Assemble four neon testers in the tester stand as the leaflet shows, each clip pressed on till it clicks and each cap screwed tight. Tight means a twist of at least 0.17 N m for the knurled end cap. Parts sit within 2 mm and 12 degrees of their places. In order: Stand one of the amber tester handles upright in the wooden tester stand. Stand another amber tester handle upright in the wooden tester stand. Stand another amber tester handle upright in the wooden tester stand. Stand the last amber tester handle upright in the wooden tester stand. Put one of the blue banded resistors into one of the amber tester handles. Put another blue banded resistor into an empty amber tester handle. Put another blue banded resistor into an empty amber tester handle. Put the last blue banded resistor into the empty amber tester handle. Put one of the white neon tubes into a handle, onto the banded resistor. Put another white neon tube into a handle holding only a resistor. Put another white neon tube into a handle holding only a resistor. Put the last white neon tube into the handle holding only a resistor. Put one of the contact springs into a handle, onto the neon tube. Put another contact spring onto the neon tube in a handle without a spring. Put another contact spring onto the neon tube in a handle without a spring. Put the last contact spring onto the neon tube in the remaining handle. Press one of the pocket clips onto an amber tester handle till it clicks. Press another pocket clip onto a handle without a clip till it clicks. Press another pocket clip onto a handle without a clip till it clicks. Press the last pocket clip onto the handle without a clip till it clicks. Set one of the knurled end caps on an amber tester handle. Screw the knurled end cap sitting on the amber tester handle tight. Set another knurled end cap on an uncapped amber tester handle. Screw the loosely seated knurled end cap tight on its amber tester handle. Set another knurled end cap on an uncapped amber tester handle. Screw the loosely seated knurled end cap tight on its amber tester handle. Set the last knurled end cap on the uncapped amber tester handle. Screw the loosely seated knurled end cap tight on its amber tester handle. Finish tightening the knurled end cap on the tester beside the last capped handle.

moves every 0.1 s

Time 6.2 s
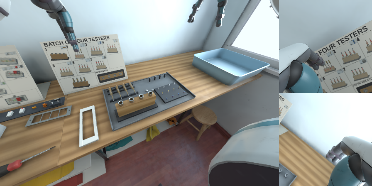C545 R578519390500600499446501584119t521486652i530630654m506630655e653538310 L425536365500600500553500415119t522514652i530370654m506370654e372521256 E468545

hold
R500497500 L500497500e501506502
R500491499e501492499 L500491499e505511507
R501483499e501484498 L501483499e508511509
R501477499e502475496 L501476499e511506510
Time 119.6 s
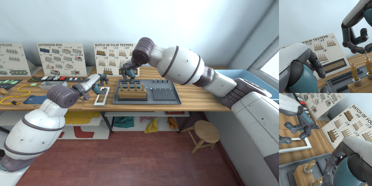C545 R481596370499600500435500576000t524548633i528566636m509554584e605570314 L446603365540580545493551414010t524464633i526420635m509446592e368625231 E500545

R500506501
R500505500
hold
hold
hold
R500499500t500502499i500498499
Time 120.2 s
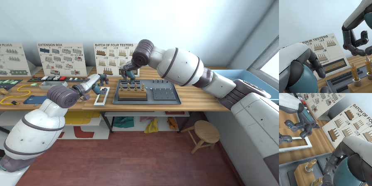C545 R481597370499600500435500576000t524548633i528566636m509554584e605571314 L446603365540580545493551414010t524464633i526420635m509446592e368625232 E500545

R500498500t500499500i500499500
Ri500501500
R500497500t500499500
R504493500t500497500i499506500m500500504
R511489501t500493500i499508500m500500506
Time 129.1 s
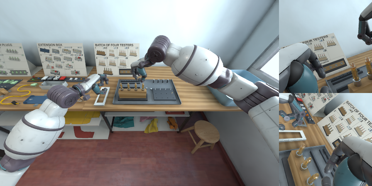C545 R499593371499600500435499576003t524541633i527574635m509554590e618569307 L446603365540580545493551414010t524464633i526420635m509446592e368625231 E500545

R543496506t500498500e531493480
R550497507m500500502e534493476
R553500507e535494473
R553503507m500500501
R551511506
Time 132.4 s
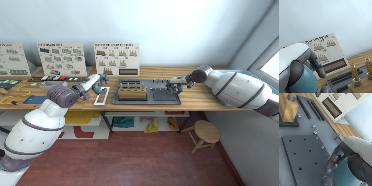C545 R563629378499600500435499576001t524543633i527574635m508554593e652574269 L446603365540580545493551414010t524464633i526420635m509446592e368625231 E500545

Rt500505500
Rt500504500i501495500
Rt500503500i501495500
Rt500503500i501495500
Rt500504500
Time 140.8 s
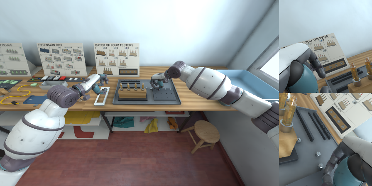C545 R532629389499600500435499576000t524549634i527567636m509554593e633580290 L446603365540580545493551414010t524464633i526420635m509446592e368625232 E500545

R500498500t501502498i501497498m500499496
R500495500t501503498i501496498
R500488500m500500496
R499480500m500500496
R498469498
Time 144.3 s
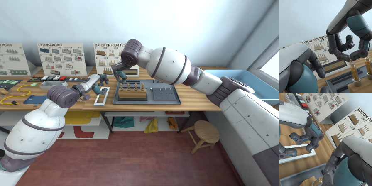C545 R468597370500600500435500576000t524548634i528566636m509555584e594570319 L446603365540580545493551414010t524464633i526420635m509446592e368625232 E500545

hold
hold
R500499500t500502499i500497499
R500498500t500501500i500499500
R500497500t500499500i500501500
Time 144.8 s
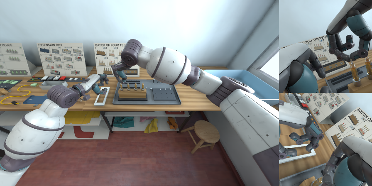C545 R468597370499600500435500576000t524548634i528566636m509555584e594571319 L446603365540580545493551414010t524464633i526420635m509446592e368625231 E500545

R501497500
R505493501t500497500i499504500m500500503
R512490502t500494500i499507500m500499506
R526490504t500493499i499508499m500500507
R539495506t500496499m500500503e532495488
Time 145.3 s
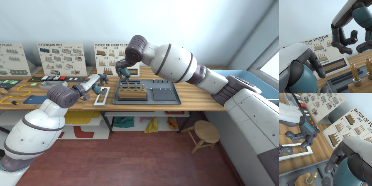C545 R473594370500600500435500576001t524542633i527573636m509554589e598569318 L446603365540580545493551414010t524464633i526420635m509446592e369625231 E500545

R550497509t500498500m500500503e540495483
R556498510e543496479
R558498510m500500502e543497476
R558499510e541497475
R558497510e538495475
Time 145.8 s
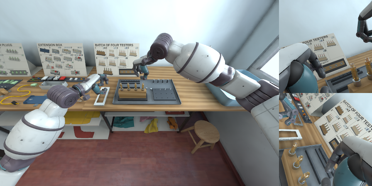C545 R500592375499600500435499576005t524540633i527576635m509554592e619567307 L446603365540580545493551414010t524464633i526420635m509446592e368625231 E500545

R558499511e537495474
R557505512
R554515513
R547527515
R540538517
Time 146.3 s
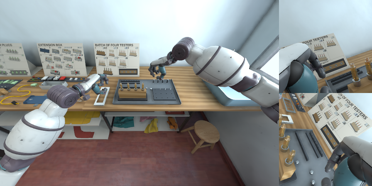C545 R530599383499600500435499576005t524540633i527576635m509554592e634567294 L446603365540580545493551414010t524464633i526420635m509446592e368625232 E500545

R535544518e512512483
R533545517e510511485
R527541514
R519539509
R509527505
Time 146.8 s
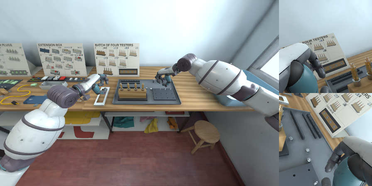C545 R543620390499600499435500576005t524540633i527576635m509554593e638574287 L446603365540580545493551414010t524464633i526420635m509446592e368625231 E500545

R503518501
R500508500
hold
hold
hold
R498504499
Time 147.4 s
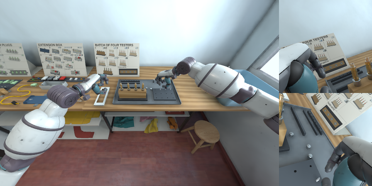C545 R543623390499600500435499576005t524540633i527576635m509554593e638576286 L446603365540580545493551414010t524464633i526420635m509446592e368625231 E500545

R496509498
R496512497
R498510498
R499509499
R500508500
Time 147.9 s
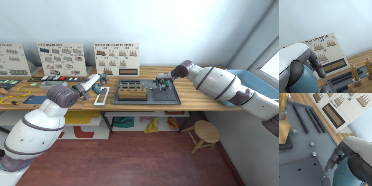C545 R542628389499600500435499576005t524540633i527576635m509554593e638578286 L446603365540580545493551414010t524464633i526420635m509446592e368625232 E500545

R500505500
hold
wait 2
Rt500504500i500497500
Rt500505500i500495501
Rt500505500
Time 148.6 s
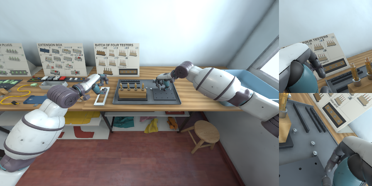C545 R542629389499600500435499576000t524543633i527573636m509554593e638578286 L446603365540580545493551414010t524464633i526420635m509446592e368625232 E500545

Rt500504500i501495500
Rt500503500i501494500
Rt500503500i501494500
Rt500504500
Rt500501499i500499499
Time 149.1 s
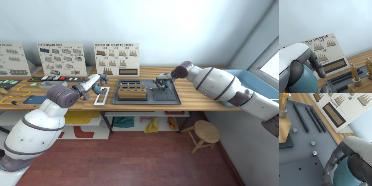C545 R542629389499600500435499576000t524548634i528566637m509554593e638578286 L446603365540580545493551414010t524464633i526420635m509446592e368625232 E500545

Rt500501498i500497498m500500499
R500500500t501502498m500500496
R500498500i501496498
R500496500m500500496
R500491500m500500496
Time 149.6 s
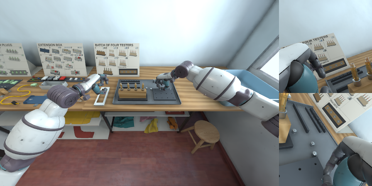C545 R542628389499600500435499576000t524547633i528566636m509554588e638578286 L446603365540580545493551414010t524464633i526420635m509446592e368625231 E500545

R500485500m500500496
R498474499e502487504
R495463497e502483506
R487455494m500500498e499483509
R479454489e496485511
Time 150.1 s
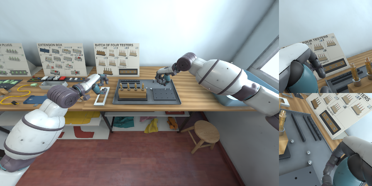C545 R540614388499600500435499576000t524547633i528566636m509554584e638572288 L446603365540580545493551414010t524464633i526420635m509446592e368625231 E500545

R472454486e493485514
R469455484e490484516
R465459484
R460465484
R453477485
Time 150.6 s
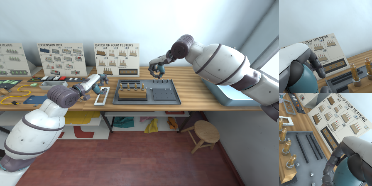C545 R524593380499600500435499576000t524547633i528566636m509554583e633566296 L446603366540580545493551414010t524464633i526420635m509446592e368625232 E500545

R448490487
R445498488e468501526
R444502488e466501525
R446501488e465501524
R448500489e464502522
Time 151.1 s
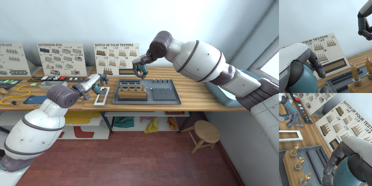C545 R497590373500600500435500576000t524547633i528566636m509554583e616566309 L446603365540580545493551414010t524464633i526420635m509446592e368625232 E500545

R455502490e468503518
R465503493
R477507495
R489510497
R497509499
